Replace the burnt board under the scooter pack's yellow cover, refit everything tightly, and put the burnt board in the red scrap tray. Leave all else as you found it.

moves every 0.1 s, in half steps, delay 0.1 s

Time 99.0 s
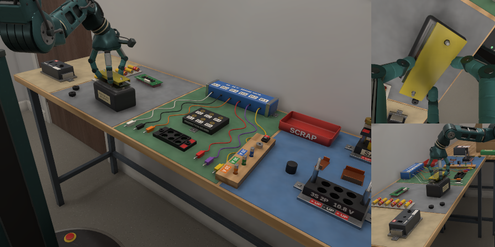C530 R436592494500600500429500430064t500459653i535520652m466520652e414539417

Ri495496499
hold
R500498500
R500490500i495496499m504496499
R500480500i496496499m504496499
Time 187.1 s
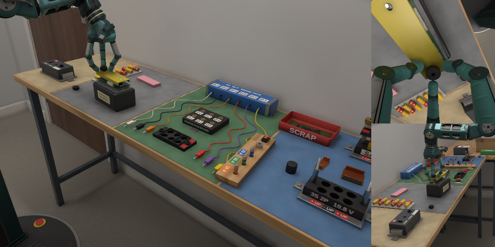C530 R428588506495600501403495523036t500473652i523513653m478513653e379527454

hold
hold
hold
Rt500503500i497498500m503499500
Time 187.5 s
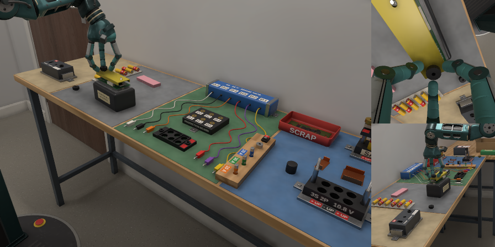C530 R428588506495600501402495521036t500473652i523513653m478513653e378527453

Rt500508500i495497500m504497500
hold
Ri495497500m505497500
Rt500504500i495497500m505497500
Rt500501499i498499499m502499499
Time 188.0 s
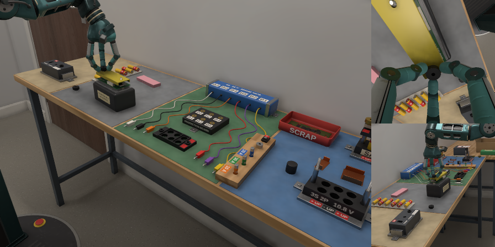C530 R428588506495600501402495521024t500481652i518510653m482510653e378527453

Rt500505497i493496496m506497496
Rt500509496i488493493m511494494
R500500500498506501500t500511496i487492493m513492493
R500500500499544503500t500510496
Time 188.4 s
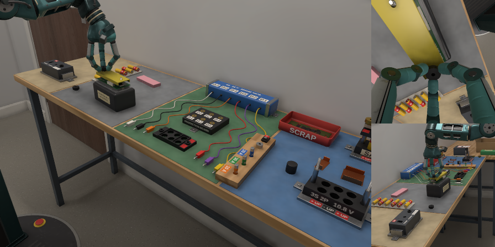C530 R428588506495600501403495522020t500482652i516509652m484509652e378527453

R499500498501586502500
R499500498500612500500m512493494
R499500498498616501500
R499500498498616501500
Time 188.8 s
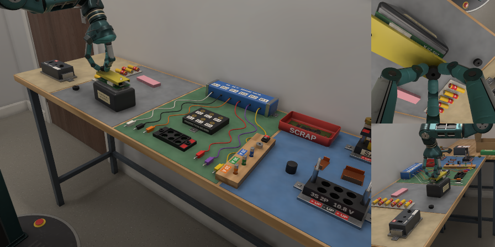C530 R428588506496600504432494573019t500483652i515509652m484509652e382522459

R500500500500616500500
R500500500500616500500
R500500500500616500500
R500500500500616500500
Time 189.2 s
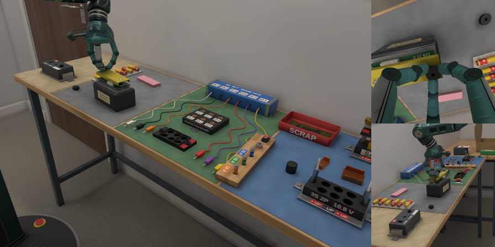C530 R428588506500600506497494600019t500483652i515509652m484509652e391512468

R500500500500616500500
R500500500500616500500
R500500500500616500500
R500500500501616502500
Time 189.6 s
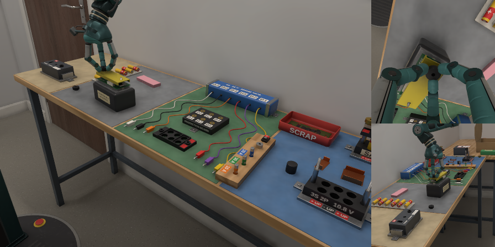C530 R428588506505600503577494563019t500483652i515509652m484509652e399505469

R500500500501616502500
R500500500500616500500
R500500500500616500500
R500500500500616500500
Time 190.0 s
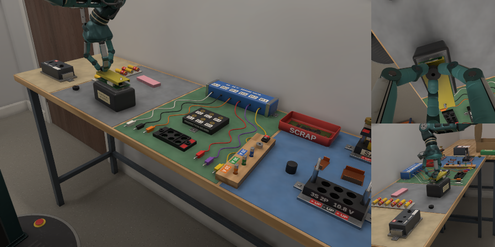C530 R428588506506600499599494487019t500483652i515509652m484509652e398514460

R500500500500616500500
R502500499500614500500
R502500499499616498500
R502500499499616498500
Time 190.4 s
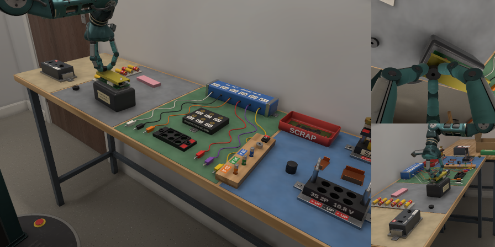C530 R428588506502600495558494419019t500482652i515509652m484509652e390524450

R499500498499616498500
R501500497501616497500
R501500497502608499500t500508497i491495496m509495496
R500500500502572499500t500503499i497498499m503498499
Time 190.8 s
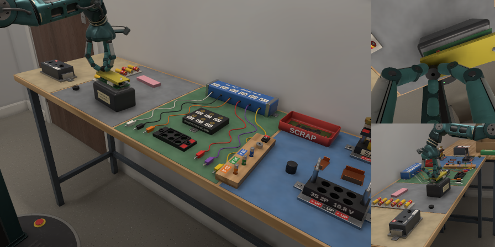C530 R428588506498600494480494402019t500482652i515509652m484509652e382530444

R500500500500526500500t500499500i501500500m499500500
R499500498497464499500t500499500
R499502498498414501500t500498499i501501499m499501499
R499502498500388500500t500498500i502501500m498501500
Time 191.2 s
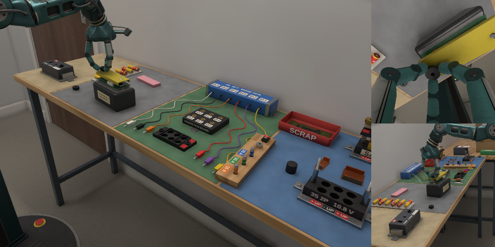C530 R428588506499600494477493403023t500480653i517510652m483510652e380531443

R498500501501384502500t500495500i505503500m495503500
R497498499501384502500t500494500i505503500
R500498500501384502500
R500500500500384500500t500498500i502501500
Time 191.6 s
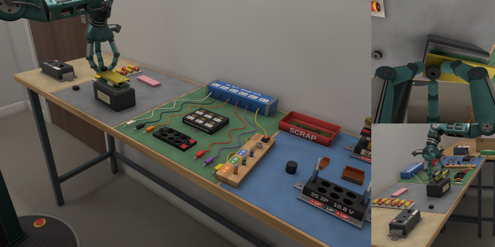C530 R428588506503600495555494417033t500474652i521512652m479512652e387527447

R501500502500382500500
R501498502500382500500
R500498500501384502500
R500498500501384502500
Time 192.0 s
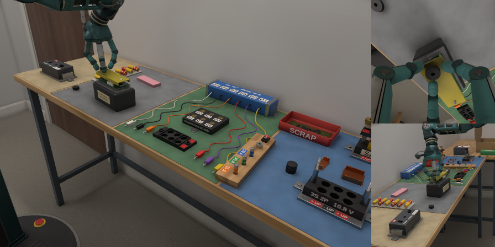C530 R428588506506600499599494484035t500473652i522513652m478513652e396518456

R500498500500384500500
R500498500500384500500
R497500499500384500500
R498500501500384500500
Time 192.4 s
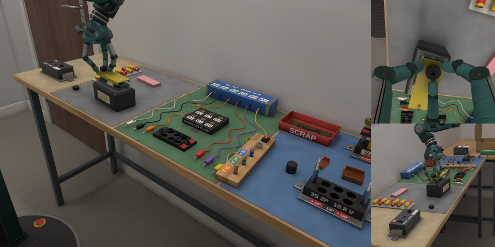C530 R428588506504600504579494561035t500473652i522513652m478513652e399507466

R500500500500384500500
R500498500500384500500
R499500498499384498500
R499500498499382498500
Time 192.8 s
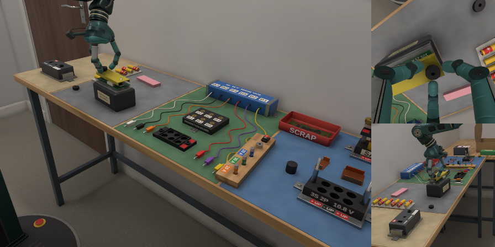C530 R428588506500600506509494599035t500473652i522513652m478513652e394508469

R500500500500382500500
R500500500500384500500
R500500500500384500500
R499502498499384498500
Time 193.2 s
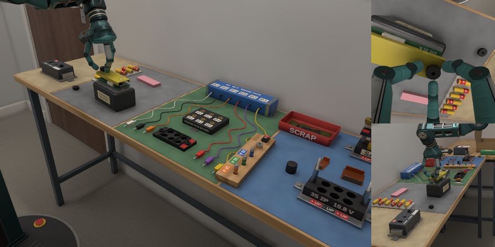C530 R428588506495600504433493574035t500473652i522513652m478513652e385519463

R499500498499392498500
R499500498502430499500
R500500500502472499500
hold
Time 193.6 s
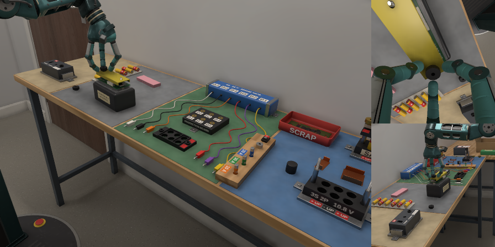C530 R428588506494600501403494521035t500473652i522513652m478513652e379527454

R500500500
hold
Rt500503500i498499500m501499500
Rt500508500i494496500m506496500
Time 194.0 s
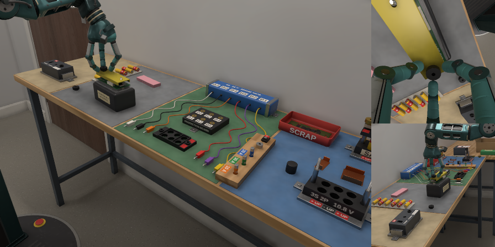C530 R428588506495600501402494521035t500473652i522513652m478513652e379527453

Rt500501500i499499500m501499500
Rt500505498i494496498m506496498
Rt500504500i497499500m502499500
Rt500504501m503498501
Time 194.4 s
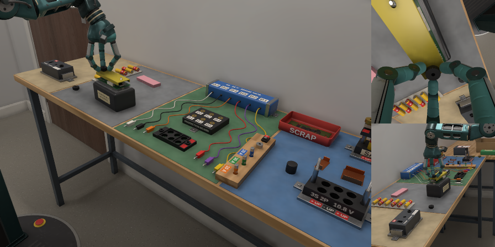C530 R428588506494600501402494521024t500479652i518510651m482510651e379527453

Rt500503501i502501501m498501501
Rt500501499i498499499m502499499
Rt500505497i492495496m507496496
Rt500506496i490494495m509495495
R500500500500506500500t500505498i493496497m507496497
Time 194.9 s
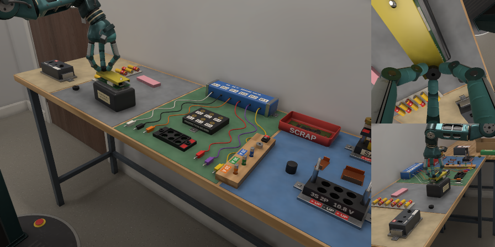C530 R428588506494600501402494521021t500482652i517510652m483510652e379527453

R500500500500544500500t500505498i493496497m507496497
R499500498500588500500
R500500500498612501500
R500500500498616501500t500506497i492495496m508495496
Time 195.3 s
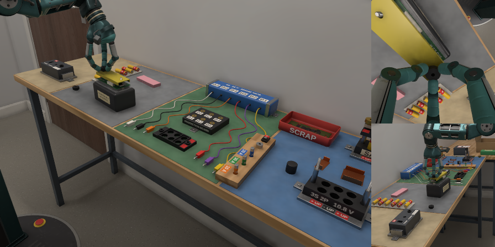C530 R428588506495600503413494549020t500482652i516509651m484510651e381525457

R500500500500616500500t500507497i491494496m509494496
R500498500500616500500t500508497i489493495m510494495
R500498500500616500500t500509496i489493494m511493494
R500500500500616500500
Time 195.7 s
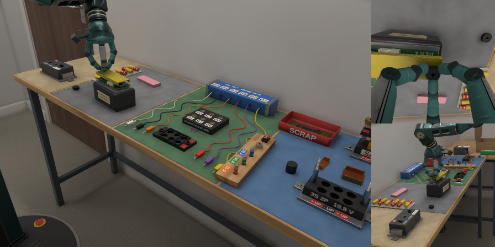C530 R428588506499600506476494597020t500482652i516509651m484509651e389515466

R500500500500616500500i489493494m511493495
R502498499500616500500m510493494
R502498499500616500500
R502500499500616500500t500508496m510493494
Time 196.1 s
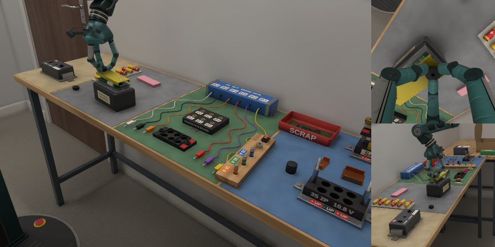C530 R428588506503600505555494584019t500483651i515509651m484509651e397506470

R502500499500616500500i489493494m510493494
R502500499500616500500i489493494m510493495
R501500497502616499500i489493494m510493495
R501500497502616499500i489493494m510493495
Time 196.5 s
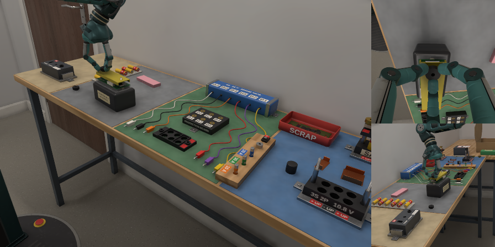C530 R428588506506600500598494517019t500482651i515509651m484509651e399511463

R501500497502616499500i489493494m510493495
R499500498502616499500i489492494m510493495
R499500498502618499500i489492494m509492495
R499500498502618499500i489492494m509492495
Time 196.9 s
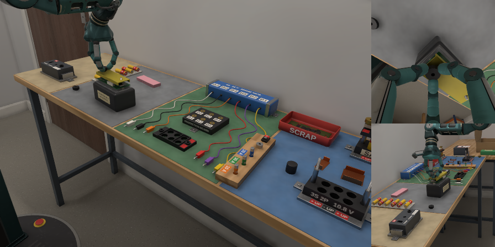C530 R428588506504600496580494441019t500482651i516509651m484509651e393522452

R499500498499616498500i489492494m510492495
R499498498499616498500i489492494m509492495
R499500498501616497500i489492494m509492495
R499500498499610496500t500507497i492494495m507494496
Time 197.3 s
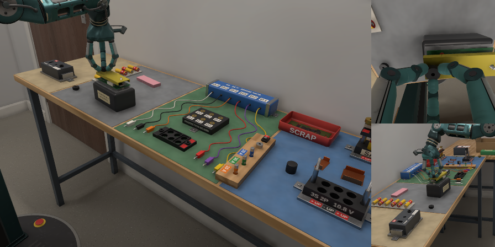C530 R428588506499600493511493401019t500482651i516509651m484509651e384529445

R499498498499574496500t500502499i497498499m502498499
R500498500501528497500t500499500i501500500m499500500
R499500498501464497500t500499500i501501500m499501500
R499500498501414497500t500498500i501501500m498501500
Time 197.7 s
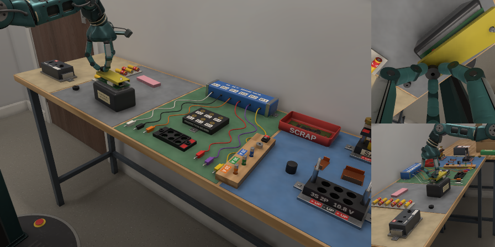C530 R428588506496600494460493409021t500481652i517510652m484509652e379531444

R499498498502388499500t500498500i502501500m498501500
R500498500500384500500t500496500i504502500m496502500
R501498502500384500500t500496500i504502500m496503500
R501500502503382501500
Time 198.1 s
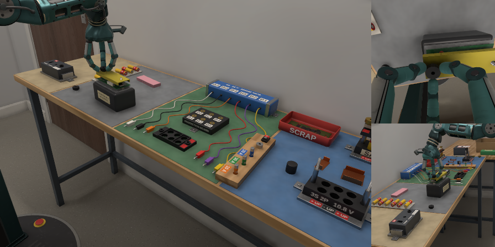C530 R428588506500600494517494402026t500478652i518511652m482510652e385528446

R502500499501384502500i502501501m497502501
R502500499501384502500
R500498500500384500500
R500498500500384500500t500499500i501500500
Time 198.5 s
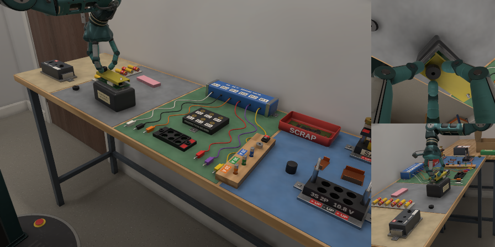C530 R428588506505600497589494454035t500474652i522513653m478513652e394520454

R500498500500384500500
R500498500500384500500
R498500501500384500500
R498500501500384500500
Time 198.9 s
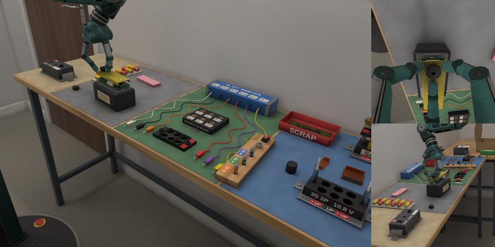C530 R428588506506600502594494534036t500474652i523513653m477513652e399510464

R498498501500382500500
R500498500498382501500
R500500500498384501500
R500500500500384500500
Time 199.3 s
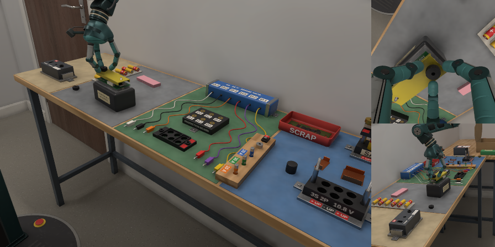C530 R428588506502600506539494592036t500474652i523513653m477513652e396506470

R499500498502384499500
R499500498500384500500
R499500498499384498500
R500500500500384500500
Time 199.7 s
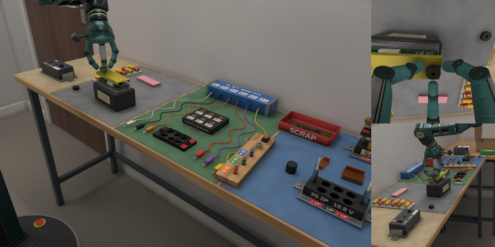C530 R428588506497600506459494591036t500474652i523513653m477513652e387517465

R499502498500384500500
R500502500502390499500
R499500498501430497500
R501500497500472500500
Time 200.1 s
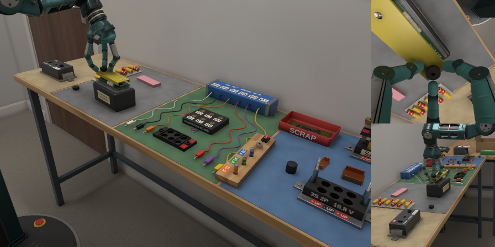C530 R428588506494600502406494533036t500474652i523513653m477513652e380526455

R500500500500496500500
hold
hold
hold
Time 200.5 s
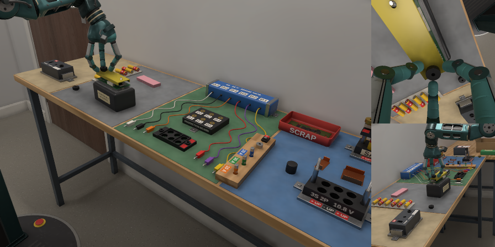C530 R428588506494600501402494521036t500474652i523513653m477513652e379527453

R498500501t500502500i497498500m502499500
Rt500507500i495497500m504498500
Rt500510501
Rt500504501i495497500m504497500
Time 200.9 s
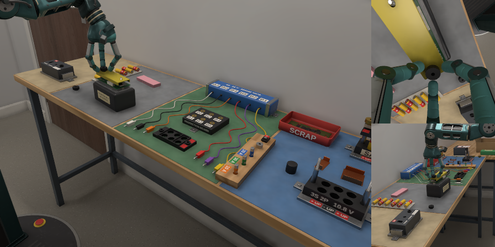C530 R428588506494600501402494521032t500476652i521512653m479512652e379527454

Rt500502500i495497500m504497500
Rt500499499m504497500
Rt500504499i497498499m502499499
Rt500508497i493496496m505497497
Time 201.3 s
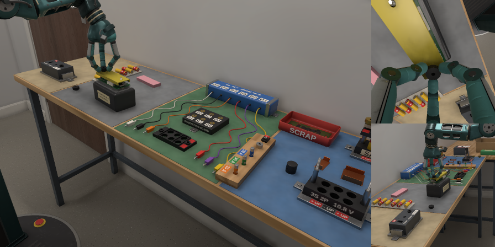C530 R428588506494600501403494521022t500480653i517510653m483510653e379527454

R500500500500506500500t500510496i490494494m508495495
R500500500500544500500
R498500501500588500500
R498500501500612500500m508495496
